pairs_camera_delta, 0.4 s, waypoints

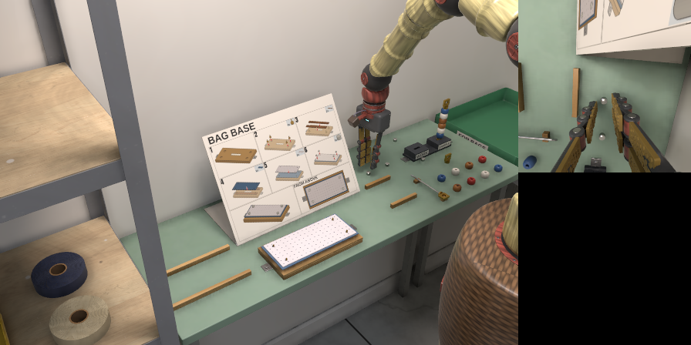R 335 -37 1665, 4 83 56, -63 -41 65, 24. Base. Camera 975, -4 -82 -57

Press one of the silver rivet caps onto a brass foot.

position x=+3 y=+17 z=+10 grip=-4 | base forward=+0 left=+0 turn_left=+0.0
